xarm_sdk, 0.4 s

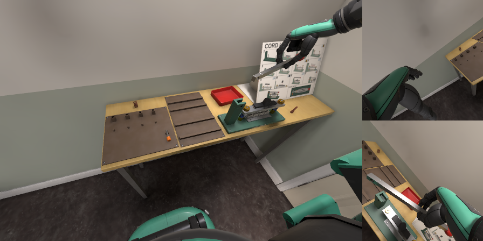R 452 -510 273, 1 0 -100, 96 30 1, 7, tips 15 36 124, 23 57 125, 6 57 125, -10 43 56, -22 42 51. L 352 349 370, 0 0 -100, -100 0 0, 96, tips 15 12 123, 21 -106 124, 4 -106 125, -13 -107 122, -28 -104 102. Base. Head -18 42. Camera 144 -26 479, 60 -23 -77, -31 -95 5
right.set_servo_cartesian([452.2, -509.5, 273.0, 179.6, 0.2, 107.2])
right.set_gripper_position(58)
right.move_thumb(15.0, 35.6, 123.8)
right.move_index(23.1, 57.3, 125.3)
right.move_middle(5.7, 57.0, 125.5)
right.move_ring(-10.4, 42.5, 55.5)
right.move_little(-22.1, 41.7, 50.6)
left.set_servo_cartesian([351.6, 348.9, 370.1, 179.9, -0.2, -90.0])
left.set_gripper_position(850)
left.move_thumb(15.1, 12.0, 123.1)
left.move_index(21.1, -105.7, 124.2)
left.move_middle(4.0, -106.2, 125.3)
left.move_ring(-12.5, -106.9, 121.5)
left.move_little(-28.1, -104.4, 102.2)
base.move(0.0, 0.0, 0.0)
head.move(-18.0, 42.1)

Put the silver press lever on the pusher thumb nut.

right.set_servo_cartesian([437.8, -538.5, 190.3, 179.8, 0.5, 94.7])
right.set_gripper_position(0)
right.move_thumb(16.4, 56.9, 115.1)
right.move_index(21.3, 46.2, 121.1)
right.move_middle(5.2, 45.3, 119.6)
right.move_ring(-10.6, 42.8, 55.3)
right.move_little(-21.8, 41.7, 50.5)
left.set_servo_cartesian([351.2, 349.1, 370.2, 180.0, -0.2, -90.0])
base.move(0.0, -0.1, 0.0)
